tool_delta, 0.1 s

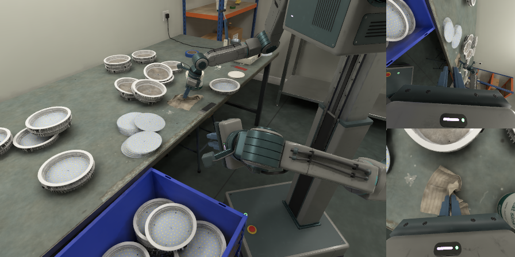R -46 623 1156, -37 93 3, 8 0 100, 4. L 51 409 504, -39 51 77, -20 -86 47, 12. Camera 1412, 0 59 81, 100 1 0

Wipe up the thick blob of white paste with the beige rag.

R497487506500500500501 L500500500500500500500
